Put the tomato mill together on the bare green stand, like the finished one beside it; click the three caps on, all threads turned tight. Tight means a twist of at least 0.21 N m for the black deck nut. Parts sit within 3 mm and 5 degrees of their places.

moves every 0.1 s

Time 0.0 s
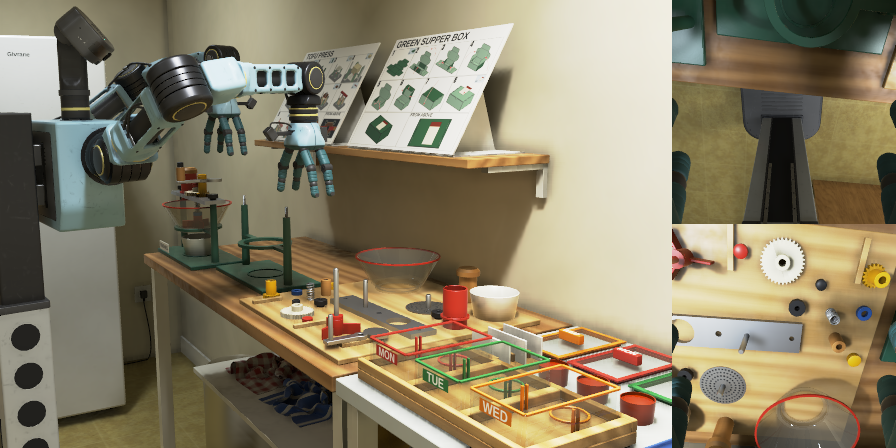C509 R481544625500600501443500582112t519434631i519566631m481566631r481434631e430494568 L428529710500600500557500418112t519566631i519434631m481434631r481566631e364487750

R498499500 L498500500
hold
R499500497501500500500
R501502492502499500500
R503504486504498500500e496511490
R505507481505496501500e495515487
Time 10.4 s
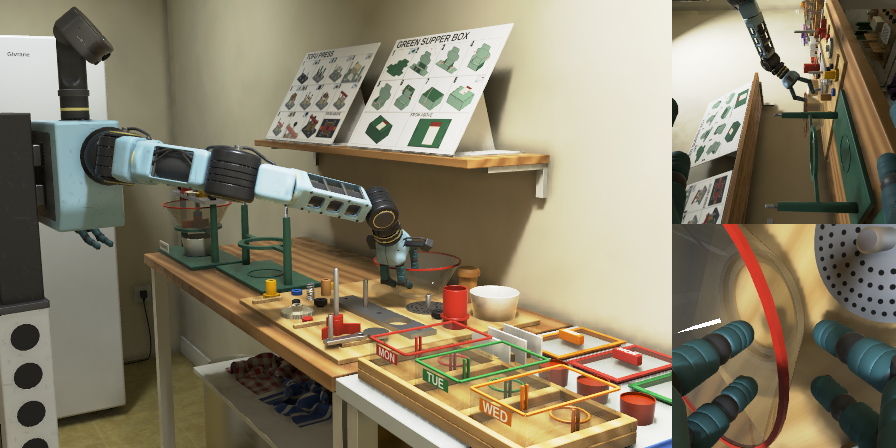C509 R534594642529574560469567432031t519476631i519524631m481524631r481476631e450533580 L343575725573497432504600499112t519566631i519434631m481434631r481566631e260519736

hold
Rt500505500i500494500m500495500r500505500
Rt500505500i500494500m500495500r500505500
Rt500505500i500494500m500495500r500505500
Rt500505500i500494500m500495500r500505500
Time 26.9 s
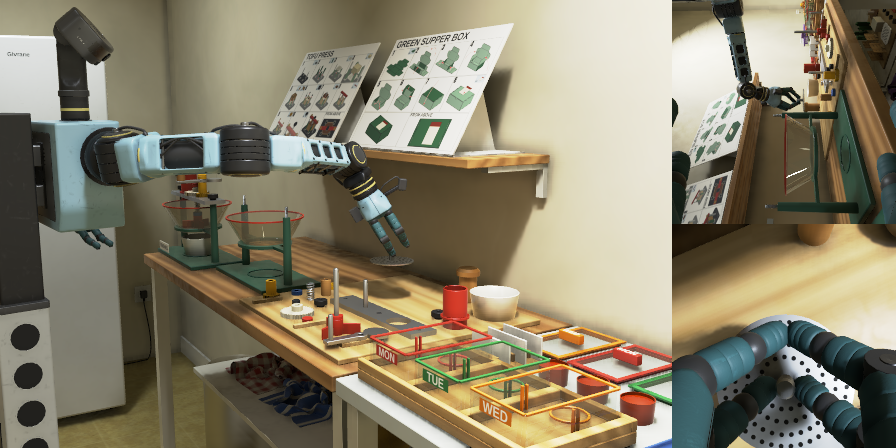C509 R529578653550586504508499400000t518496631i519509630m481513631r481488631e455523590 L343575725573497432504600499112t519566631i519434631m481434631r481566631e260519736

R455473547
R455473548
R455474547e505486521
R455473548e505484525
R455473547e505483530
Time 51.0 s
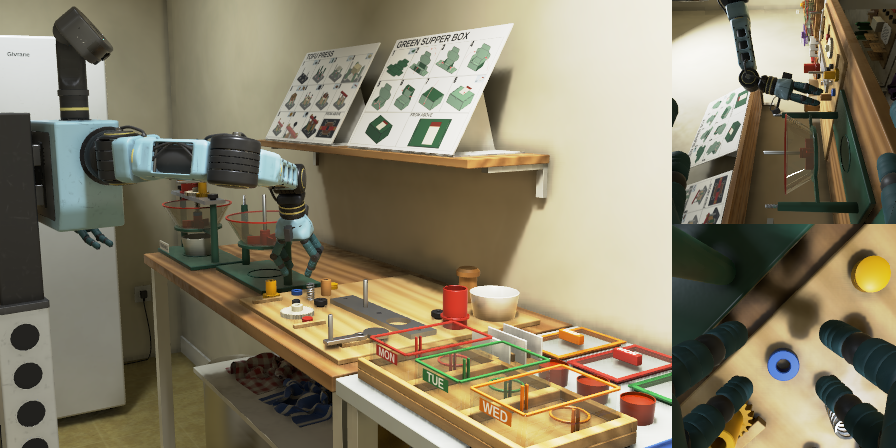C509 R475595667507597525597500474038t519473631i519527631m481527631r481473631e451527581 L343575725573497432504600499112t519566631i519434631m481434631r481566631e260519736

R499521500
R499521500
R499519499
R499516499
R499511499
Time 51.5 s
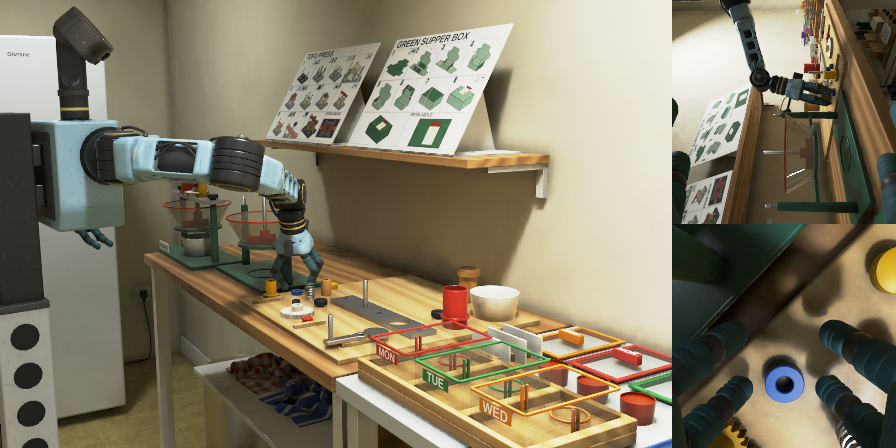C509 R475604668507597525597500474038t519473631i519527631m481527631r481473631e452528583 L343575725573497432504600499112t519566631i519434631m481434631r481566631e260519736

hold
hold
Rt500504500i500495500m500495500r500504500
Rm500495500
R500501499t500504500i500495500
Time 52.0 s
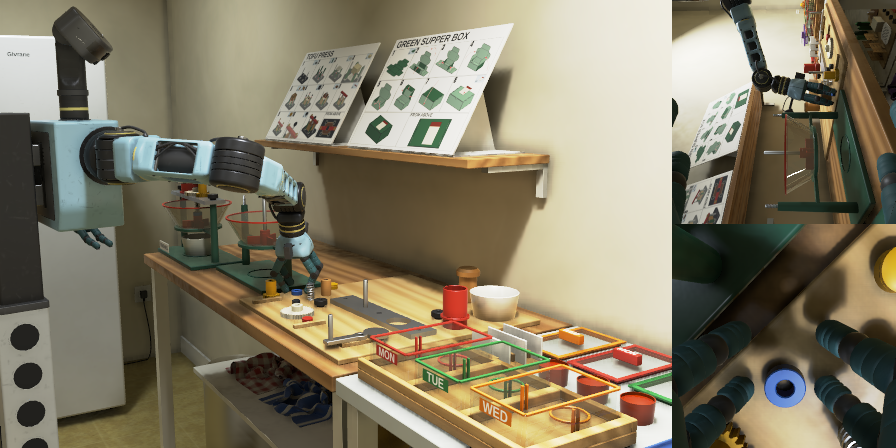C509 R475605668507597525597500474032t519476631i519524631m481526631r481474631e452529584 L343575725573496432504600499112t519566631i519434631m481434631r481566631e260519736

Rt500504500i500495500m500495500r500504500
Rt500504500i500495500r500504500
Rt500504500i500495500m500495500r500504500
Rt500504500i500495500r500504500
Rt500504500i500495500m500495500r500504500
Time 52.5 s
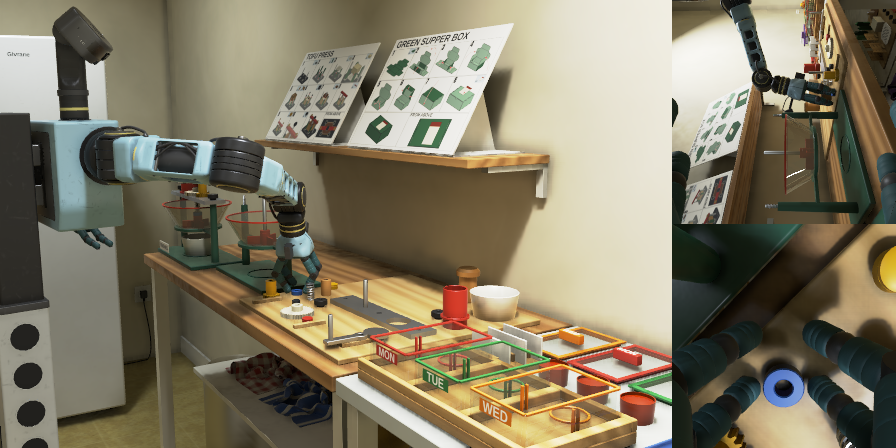C509 R475605668507597525597500474020t518481631i519517631m481522631r481478631e452529584 L343575725573496432504600499112t519566631i519434631m481434631r481566631e260519736

Rt500504500i500495500m500495500r500504500
Rt500504500i500495500m500501500r500499500
Rt500504500i500495500m500501500
Rt500504500i500495500
Rt500504500i500495500
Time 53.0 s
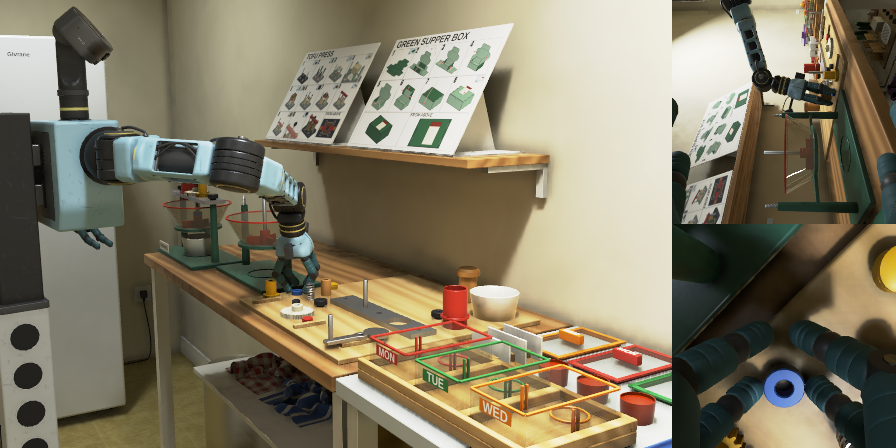C509 R475605668507597525597499474006t518488631i519510631m481521631r481479630e452529584 L343575725573496432504600499112t519566631i519434631m481434631r481566631e260519736

Rt500504500i500495500
Rt500504500i500495500
Rt500504500
Rt500504500
Rt500502500i500496499m500497500r500502500
Rt500503498i500493497m500494499r500505499
Rt500503498
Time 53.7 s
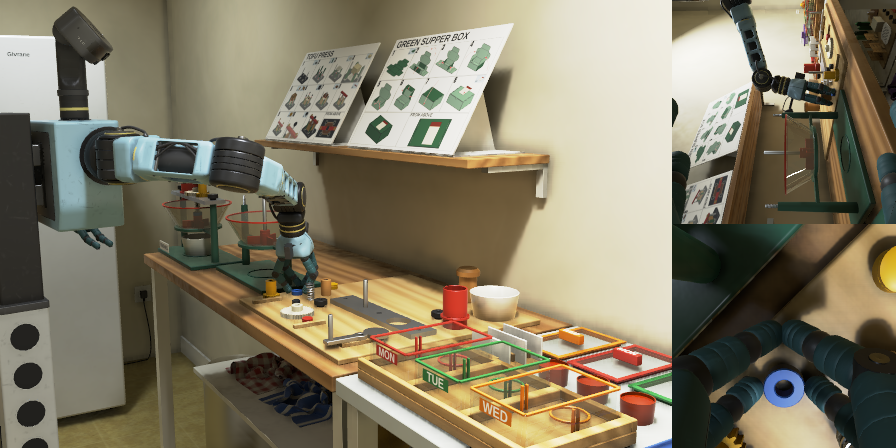C509 R475605668507597525597499474000t518492631i519505631m481520631r481480630e452529584 L343575725573496432504600499112t519566631i519434631m481434631r481566631e260519736

Rr500505499
hold
hold
hold
hold
Rt500503499
hold
hold
Ri500495498
Rt500502499
hold
hold
hold
hold
hold
hold
hold
Ri500496498
hold
hold
hold
hold
Rt500502499
hold
hold
hold
hold
hold
Rt500502499
hold
hold
hold
Ri500497498
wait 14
R497492500
R494481500
R486467500
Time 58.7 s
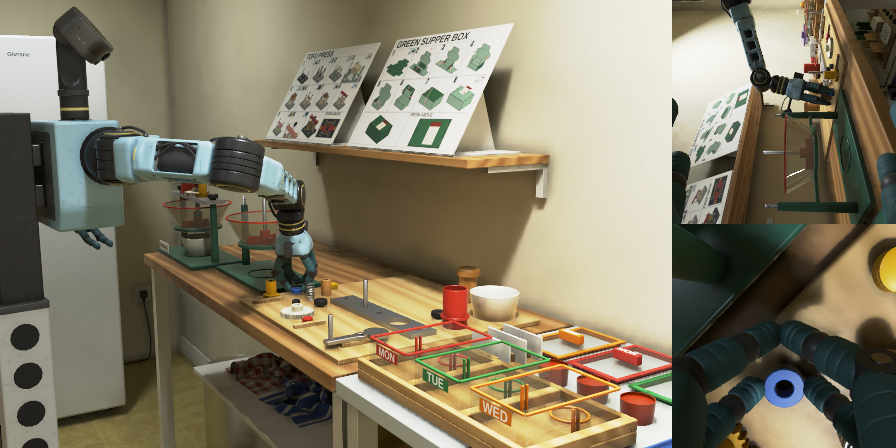C509 R474603668507597525597500474000t518492631i519505631m481519631r481481631e452528583 L343575725573497432504600499112t519566631i519434631m481434631r481566631e260519736

R476457500
R467451501
R463449502
R462448505
R464448510
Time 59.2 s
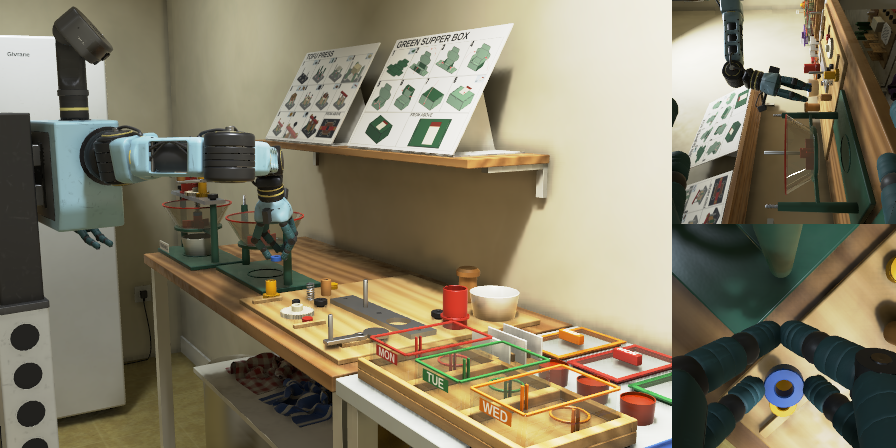C509 R462583669507596525597499474000t518492631i519505631m481519631r481481631e449524579 L343575725573496432504600499112t519566631i519434631m481434631r481566631e260519736

R468449520e509480519
R473451530e514476532
R481456541e517475544
R488462549e516475552
R495468555
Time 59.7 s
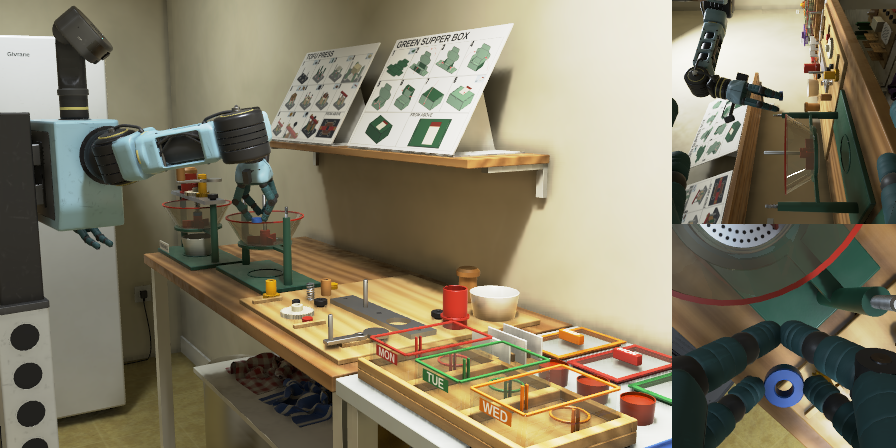C509 R451563682507597525597500474000t518492631i519505631m481519631r481481631e455515592 L343575725573496432504600499112t519566631i519434631m481434631r481566631e260519736

R499472558
R502474559
R503475558
R503477556
R502480552
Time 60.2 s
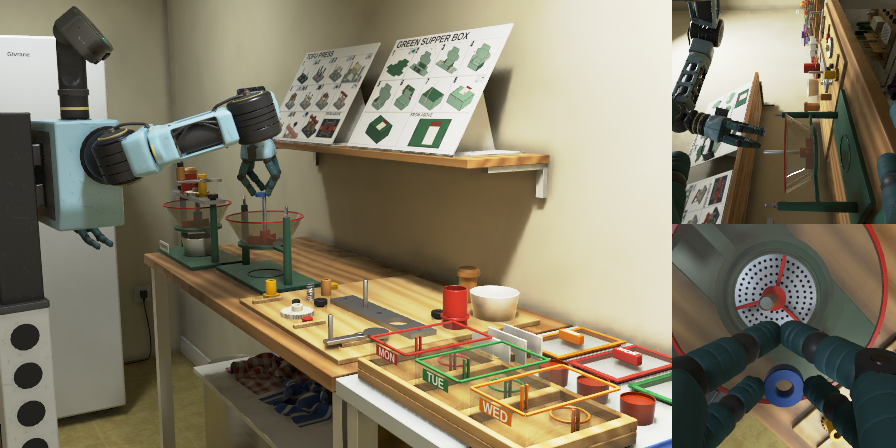C509 R452552707506597524597500474000t518492631i519505631m481519631r481481631e457507618 L343575725573496432504600499112t519566631i519434631m481434631r481566631e260519736

R502492538i500496498
R501503523
R501507509
R501505501
hold
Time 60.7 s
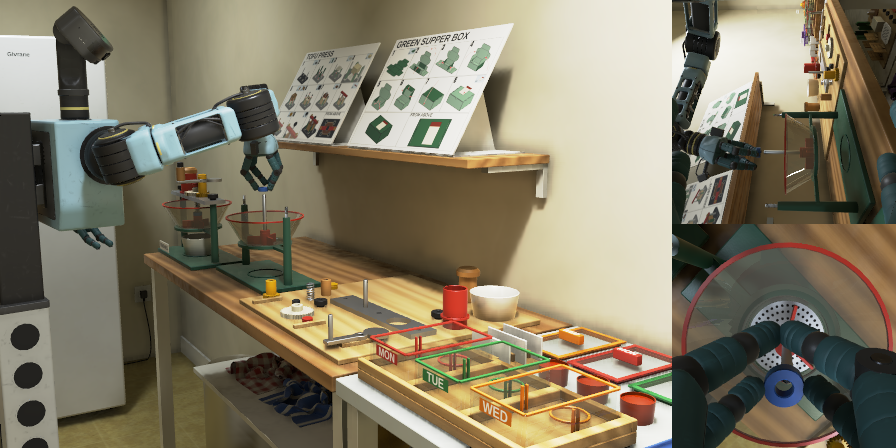C509 R452551719507597525597500474000t518492631i519505630m481519631r481481631e455507629 L343575725573496432504600499112t519566631i519434631m481434631r481566631e260518736

hold
R500500499
hold
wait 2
R501500497
hold
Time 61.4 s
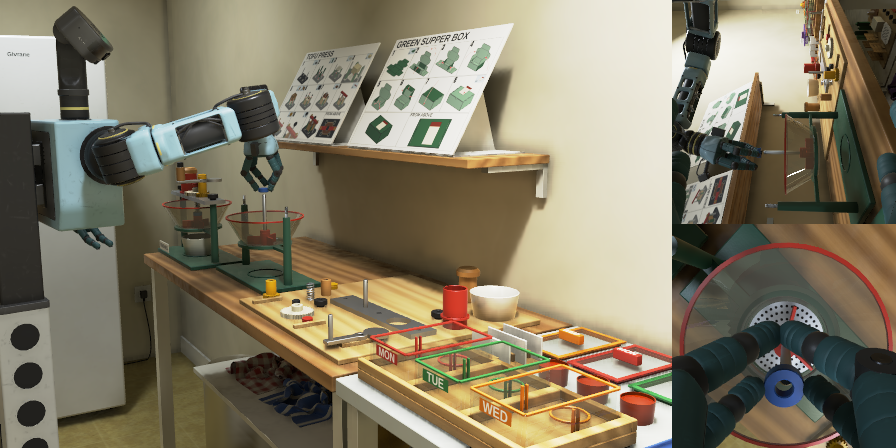C509 R452551718507597525597500474000t518492631i519505630m481519631r481481631e455507629 L343575725573496432504600499112t519566631i519434631m481434631r481566631e260518736

Rt500501499
hold
hold
hold
hold
hold
hold
hold
hold
hold
hold
hold
Rt500502499
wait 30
R500501498
R500502498500500499500
hold
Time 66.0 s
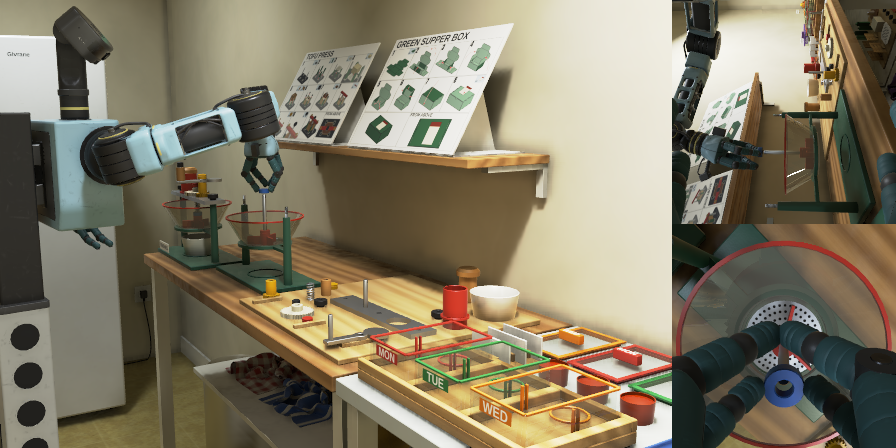C509 R453552718507597525597499474000t518491630i519505630m481519631r481481631e455507628 L343575725573496432504600499112t519566631i519434631m481434631r481566631e260518736

hold
R499501499
R499503499
R499504499
R500504498
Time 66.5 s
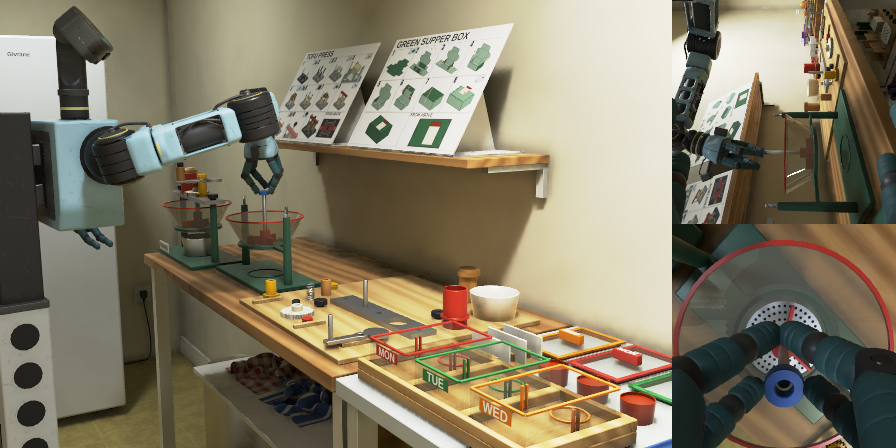C509 R452553718508597525597499474000t518491630i519505630m481519631r481481631e455508628 L343575725573496432504600499112t519566631i519434631m481434631r481566631e260518736

R500503498
hold
hold
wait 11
R500507499
R500516499
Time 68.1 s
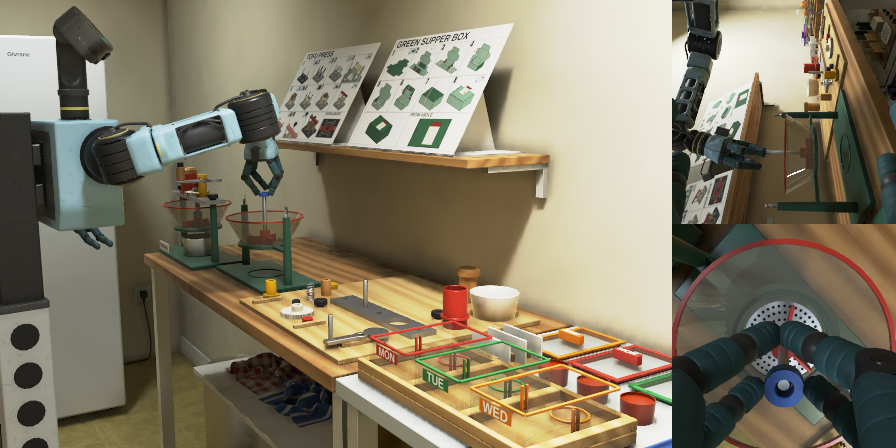C509 R452554718508597525597499474000t518491630i519505630m481519631r481481631e456508628 L343575725573496432504600499112t519566631i519434631m481434631r481566631e260518736

R500524498e502507499
R499528498e502508499
R499530498
R499530499
R500529499
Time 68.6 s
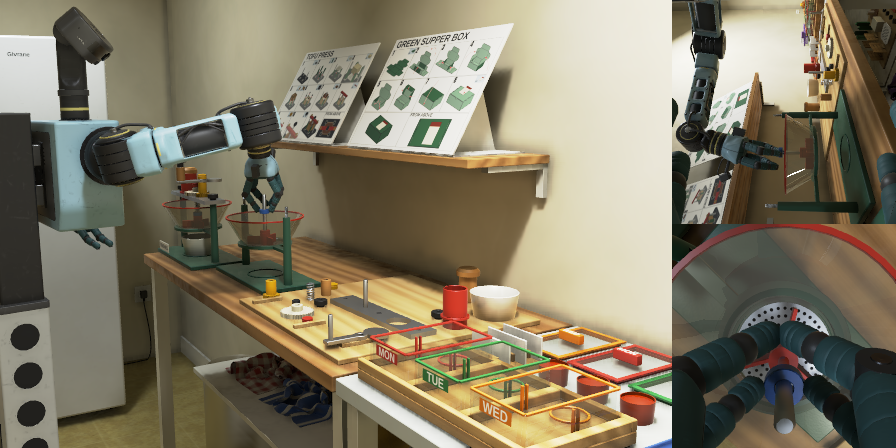C509 R452566718508597525597499474000t518491630i519505630m481519631r481481631e457512628 L343575725573496432504600499112t519566631i519434631m481434631r481566631e260519736

R500527499
R500521499
R499514498i500497499
R499507498t500497500i500504500m500498499r500502499
Rt500487501i500515501m500503500r500497500
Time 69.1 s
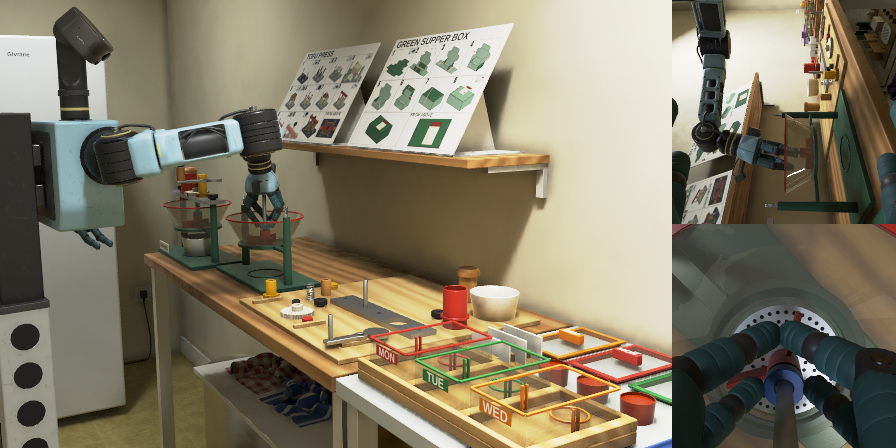C509 R452575718508597525597499474000t518491630i519505630m481519631r481480631e457516629 L343575725573496432504600499112t519566631i519434631m481434631r481566631e260519736

Rt500482501i500522501m500506500r500494501
Rt500485501i500519501m500506501r500494501
Rm500505500
Rm500502500r500498500
hold
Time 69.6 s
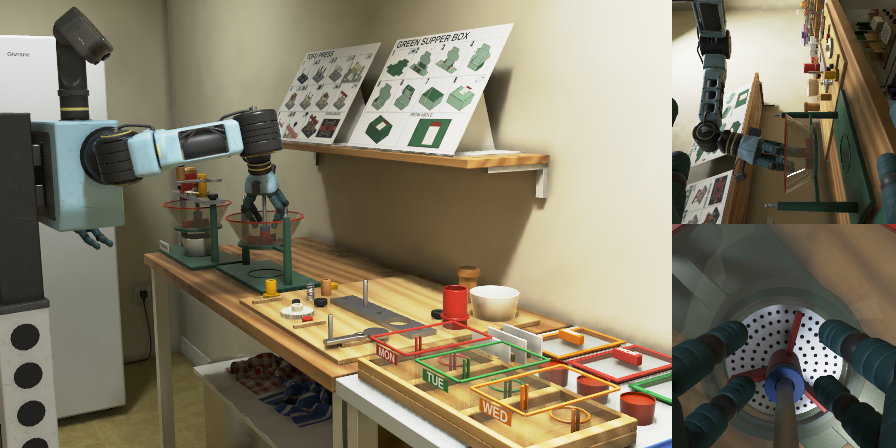C509 R452575718508597525597499474037t518473631i519527631m481526631r481474631e457516628 L343575725573496432504600499112t519566631i519434631m481434631r481566631e260519736

Rt500501500i500500499
hold
Ri500499500
Ri500499500
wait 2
R500489499
R500478499
R500467499
R500461499
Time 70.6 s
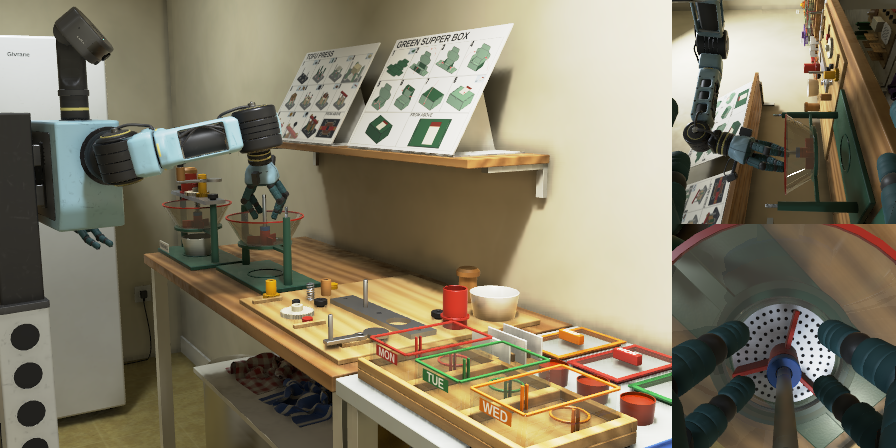C509 R452567718508597525597499474036t518474631i519526631m481526631r481474631e457514628 L343575725573496432504600499112t519566631i519434631m481434631r481566631e260519736

R500458498
R500457497t500501500m500499500r500501500
R500460491499503501500t500504499i500494499m500494499r500506499
R501465482499506501500t500503500i500497500m500498500r500502500
R502476465498513501500t500504499i500494499m500494499r500506499e499485475
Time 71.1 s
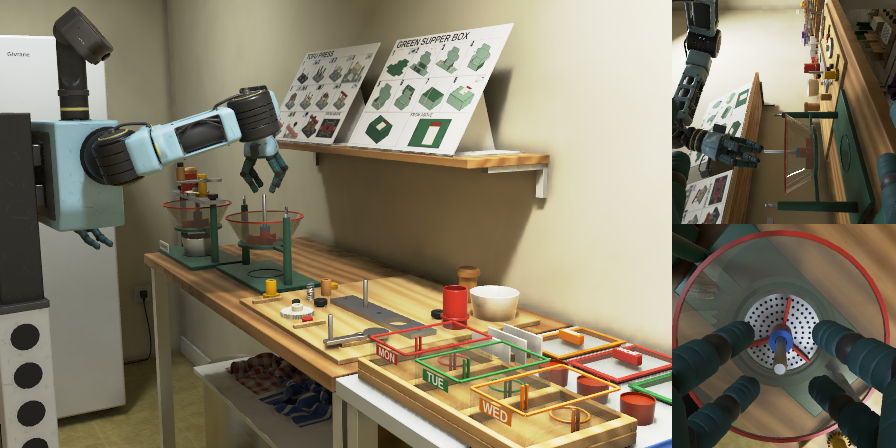C509 R453551715508597524595500470030t519477631i519523631m481523631r481477631e456507627 L343575725573496432504600499112t519566631i519434631m481434631r481566631e260519736

R504487448497519502500t500500501i500500501m500501500r500499500
R505495436495524503500i500501500r500499500
R507501432495526503500t500499500
R510509433494527504500i500501500
R514518436494528504500
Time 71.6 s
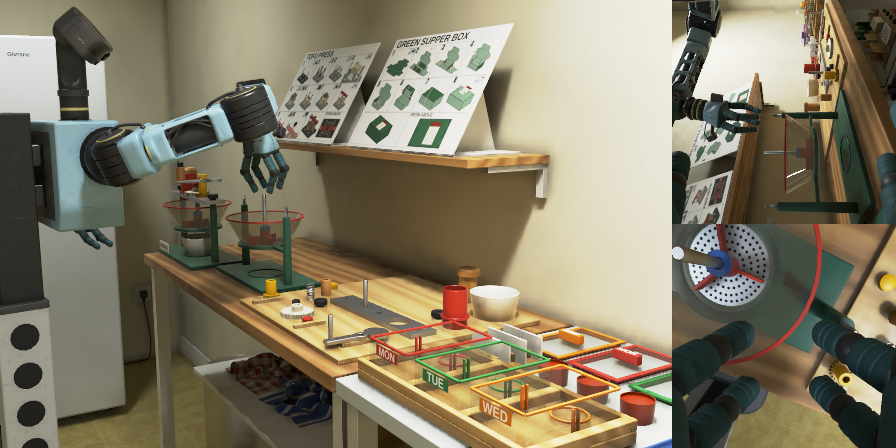C509 R456550688511598515579501439030t519477631i519523631m481523631r481477631e456506607 L343575725573496432504600499112t519566631i519434631m481434631r481566631e260519736

R518529441495529505500
R521537447496529505500
R523545453496528506500e494521465
R525549458496526505500e493518470
R525552461497525505500
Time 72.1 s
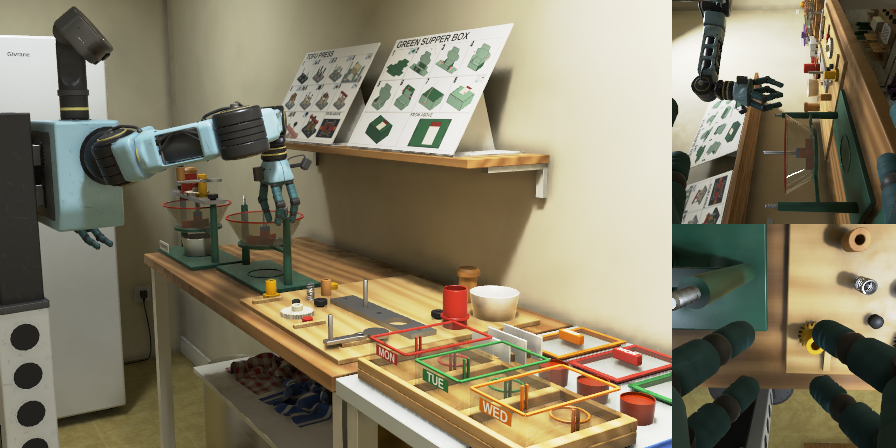C509 R466568667507600506547502412030t519477631i519523631m481523631r481477631e453514589 L343575725573497432504600499112t519566631i519434631m481434631r481566631e260519736

R526552463497525505500
R525551464497525505500
R525549465497524504500
R520541470498520503500
R515530478499515502500
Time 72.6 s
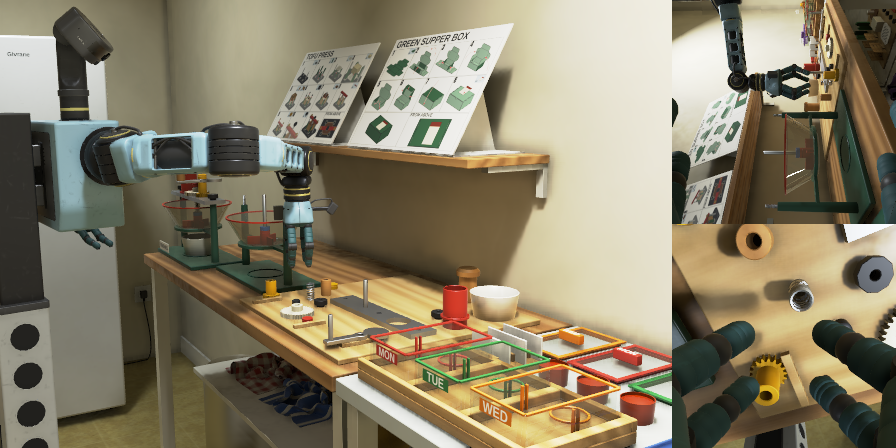C509 R477588653501600501514501401030t519477631i519523631m481523631r481477631e451522582 L343575725573497432504600499112t519566631i519434631m481434631r481566631e260519736

R508516487499509501500
hold
R500501498
hold
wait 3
R498499501
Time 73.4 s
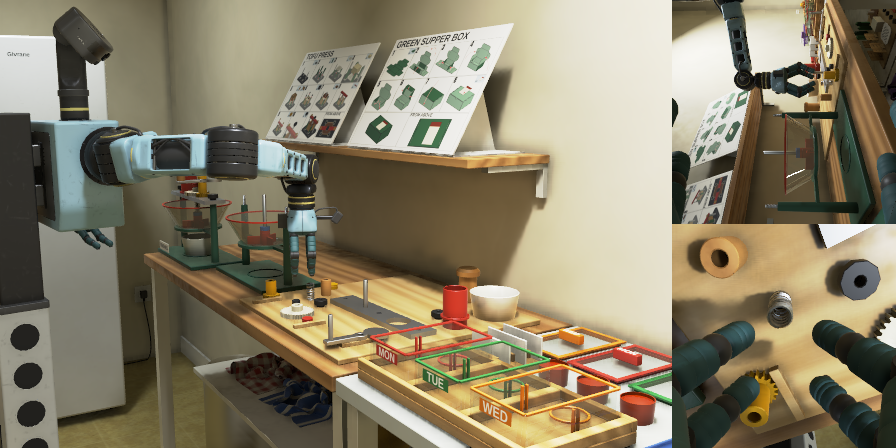C509 R478591651500600500509500400030t519477631i519523631m481523631r481477631e450523581 L343575725573497432504600499112t519566631i519434631m481434631r481566631e260519736

hold
hold
hold
hold
R499508500
R499516500
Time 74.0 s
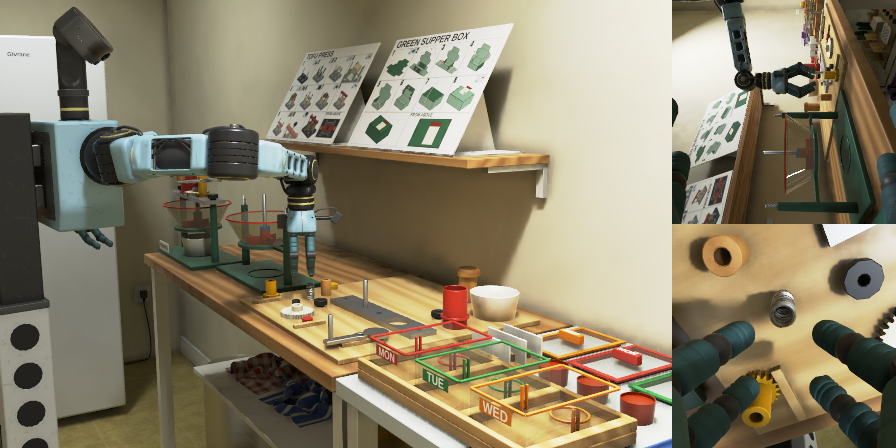C509 R478593651500600500509500400030t519477631i519523631m481523631r481477631e451523581 L343575725573497432504600499112t519566631i519434631m481434631r481566631e260519736

R499521500501501500500
R499520500
R499518499
R499516499
hold
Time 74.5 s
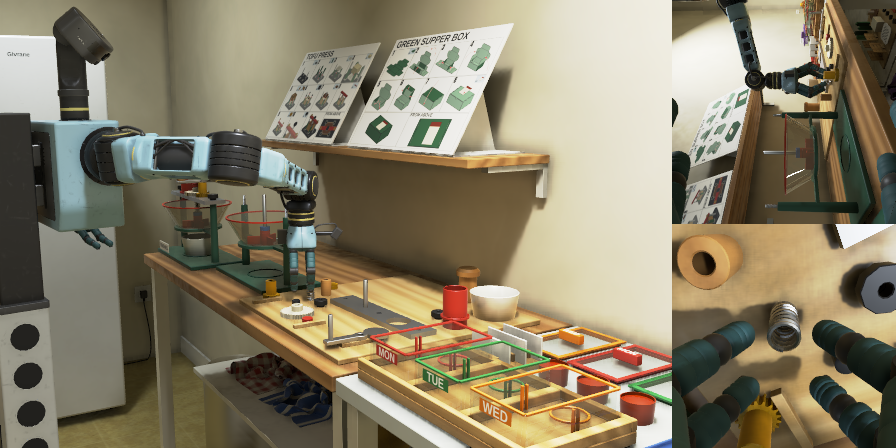C509 R478601651500600500508500400030t519477631i519523631m481523631r481477631e451526582 L343575725573497432504600499112t519566631i519434631m481434631r481566631e260519736

R499505500
hold
Rt500504500i500495500m500496500r500504500
hold
Rt500504500i500495500m500496500r500504500
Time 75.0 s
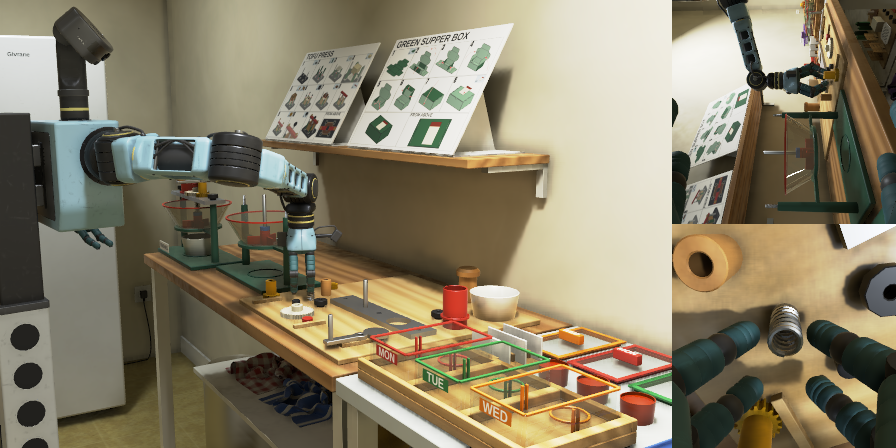C509 R478602652500600501508501400023t519480631i519520631m481520631r481480631e451526582 L343575725573497432504600499112t519566631i519434631m481434631r481566631e260519736

Rt500504500i500495500m500496500r500504500
Rt500504500i500495500m500496500r500504500
Rt500504500i500495500m500496500r500504500
Rt500504500i500495500m500496500r500504500
Rt500499500i500501500m500496500r500504500
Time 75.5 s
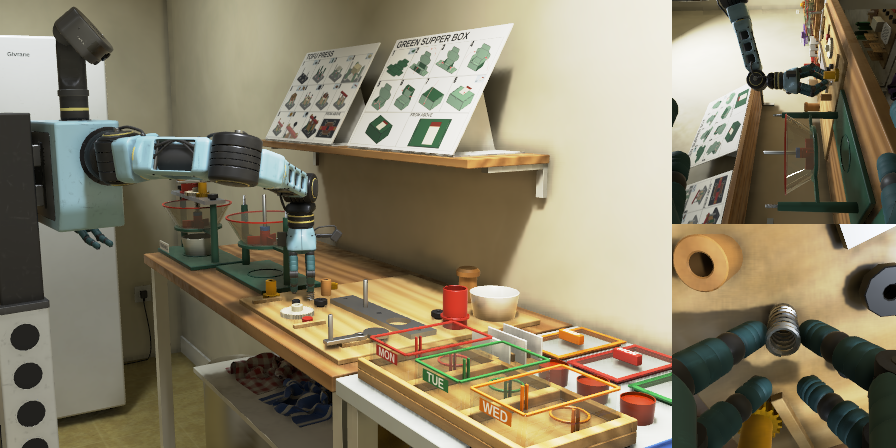C509 R478602652500600501508501400015t518484631i519515632m481515631r481485631e451526582 L343575725573497432504600499112t519566631i519434631m481434631r481566631e260519736

Rm500496500r500504500
Ri500500499m500496500r500504500
Rm500496500r500504500
Rm500496500r500504500
Rm500496500r500499500
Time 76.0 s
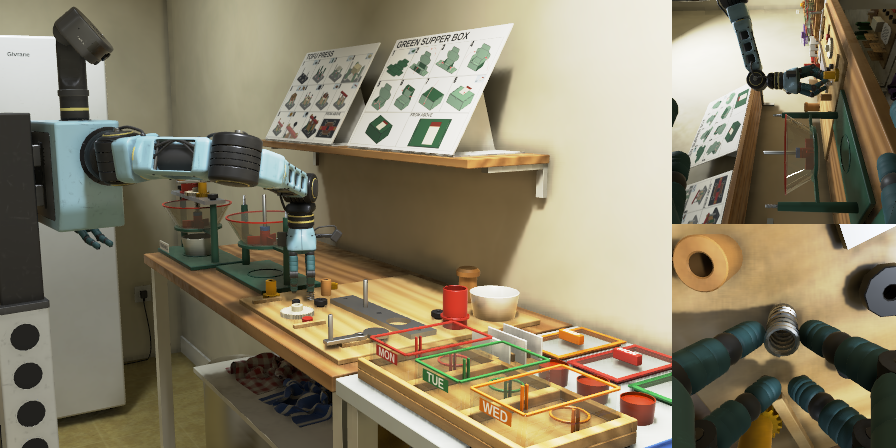C509 R478602651500600501508501400017t518482631i519516631m481509631r481491631e451526582 L343575725573497432504600499112t519566631i519434631m481434631r481566631e260519736

Rm500496500
Rm500496500
Rt500502499i500497499m500498499r500503499
Rt500508497i500488496m500491495r500512495
Rt500513495i500480492m500484491r500520491
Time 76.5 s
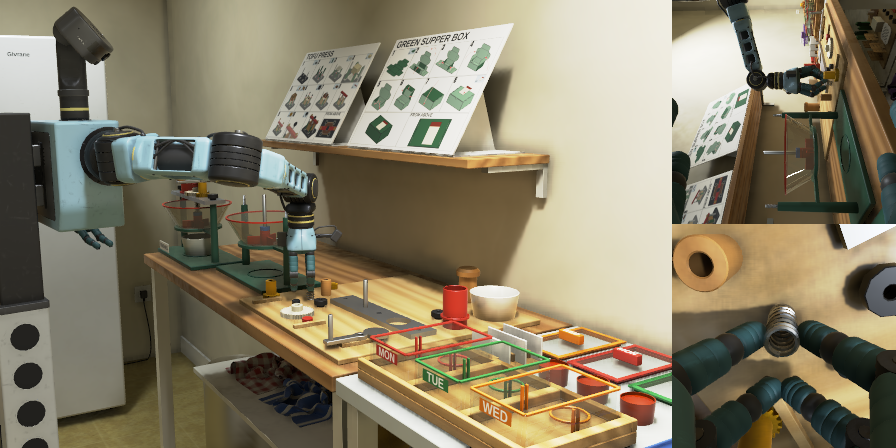C509 R478602652500600501508501400013t519484630i519514630m481504629r481492630e451526582 L343575725573497432504600499112t519566631i519434631m481434631r481566631e260519736

Rt500514494i500479490m500482489r500520489
Rt500513495r500519490
hold
hold
R498490500
R495480502
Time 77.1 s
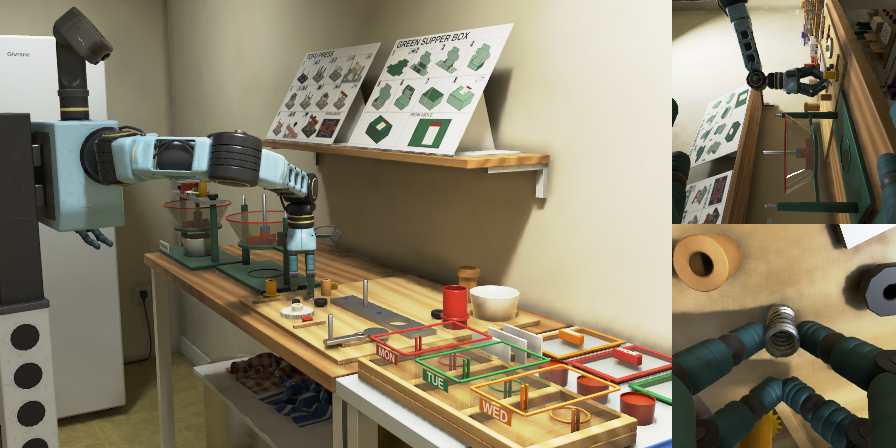C509 R478601652500600501508501400012t519485630i519513630m481504629r481494629e451526582 L343575725573497432504600499112t519566631i519434631m481434631r481566631e260519736

R487469509500499500500
R477463516500498500500e502486506
R468459523e504483510
R464457527500497500500e506482516
R464457530e508485521
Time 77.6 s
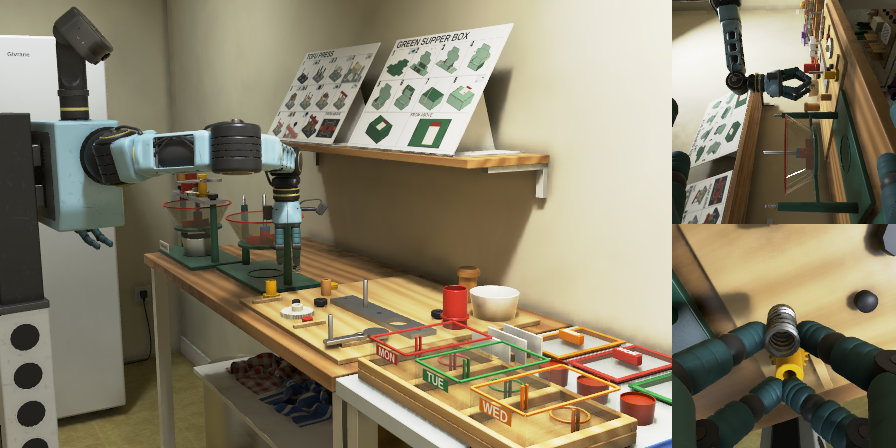C509 R468586659501600501510501401012t519485630i519513630m481504629r481494629e452520584 L343575725573496432504600499112t519566631i519434631m481434631r481566631e260519736

R466458533500498501500e509482526
R469458537500499501500e510481533
R473459540
R477460544
R482461547
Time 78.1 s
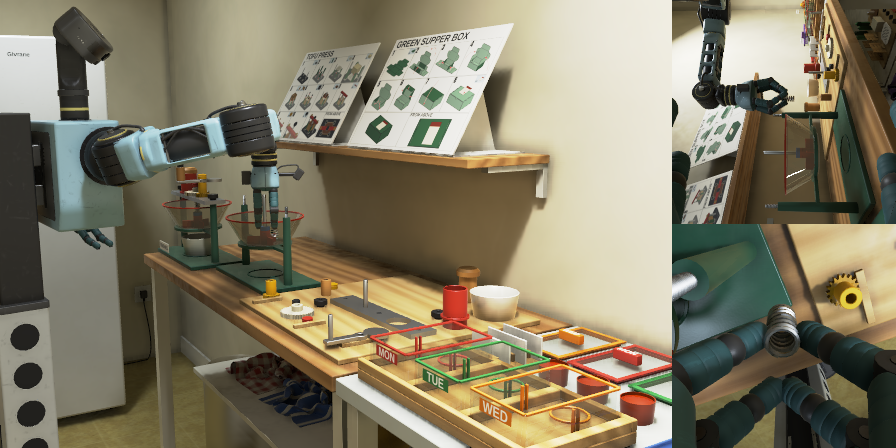C509 R455568675500600500512500401012t519485630i519513630m481504629r481494629e456512598 L343575725573496432504600499112t519566631i519434631m481434631r481566631e260519736

R485464550500501500500
R487465551
R488467553500502500500
R488469553
R489471553501502500500e487483553
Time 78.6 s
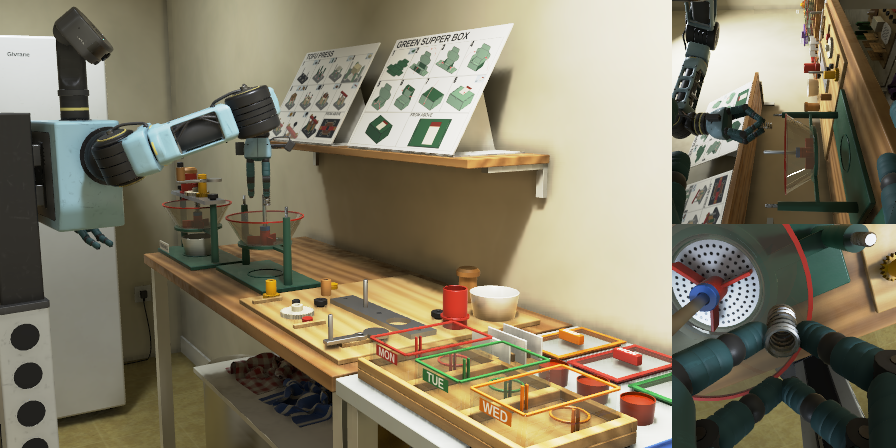C509 R450553698500600499510499401012t519485630i519513630m481504629r481494629e455504622 L343575725573496432504600499112t519566631i519434631m481434631r481566631e260519736

R490474549
R493486538
R496498524501501499500
R499504511
hold
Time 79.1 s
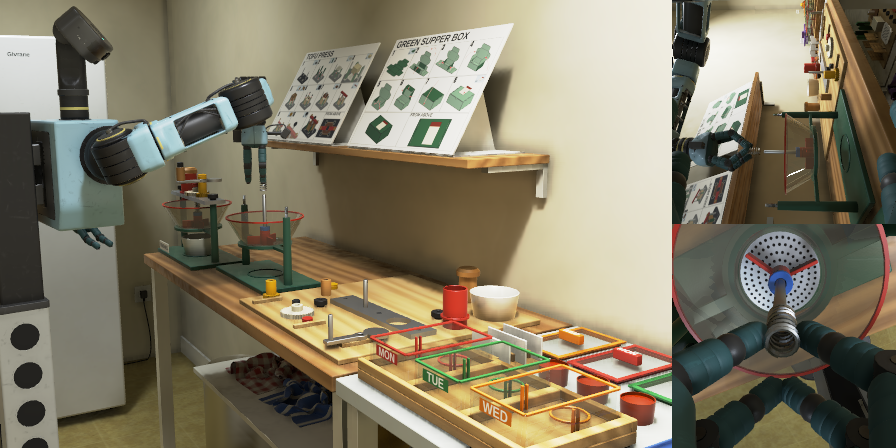C509 R446547714500600499509499400012t519485630i519513630m481504629r481494629e450501637 L343575725573496432504600499112t519566631i519434631m481434631r481566631e260518736

hold
R500500498
hold
hold
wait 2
R501500497
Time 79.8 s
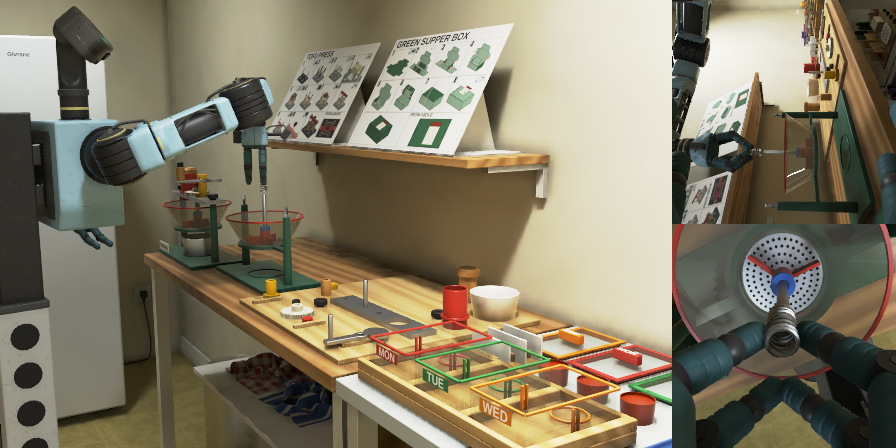C509 R447548714501600500509500400012t519485630i519513630m481504629r481494629e450501637 L343575725573496432504600499112t519566631i519434631m481434631r481566631e260518736

hold
hold
hold
hold
R499500499499500501500
R499502499499500502500
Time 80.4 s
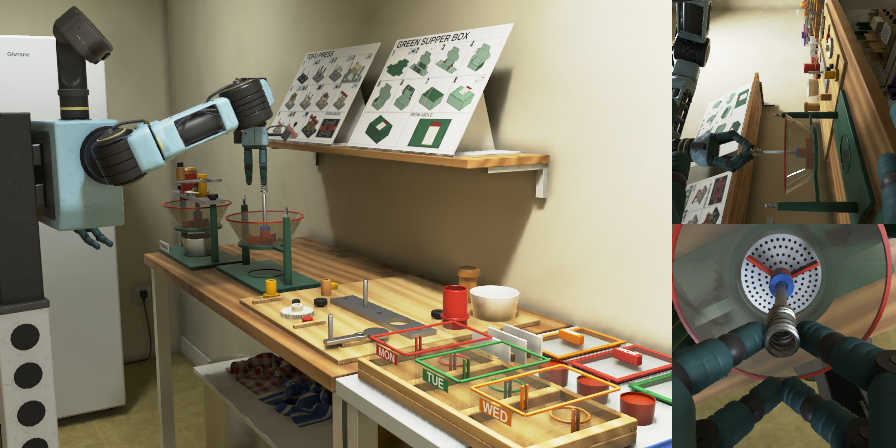C509 R447548713500600499509499400012t519485630i519513630m481504629r481494629e451501637 L343575725573496432504600499112t519566631i519434631m481434631r481566631e260518736

R499502499499500502500
hold
R499501498
R499503498
R500504498
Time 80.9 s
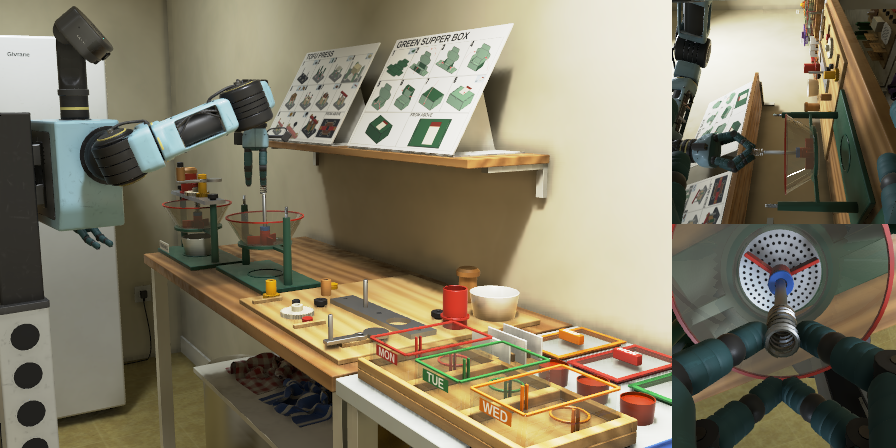C509 R447549713499600499509499400012t519485630i519513630m481504629r481494629e451502638 L343575725573496432504600499112t519566631i519434631m481434631r481566631e260518736

R500504499
R500503499
hold
hold
Rt500512496i500479490
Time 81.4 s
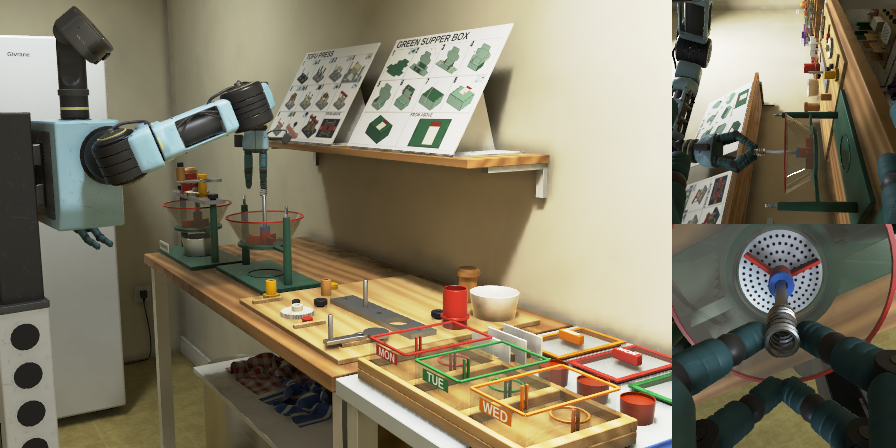C509 R447550714499600499509499400012t519485630i519513630m481504629r481494629e451503638 L343575725573496432504600499112t519566631i519434631m481434631r481566631e260518736

hold
R500500498
R500507498
R500514498
R500522499
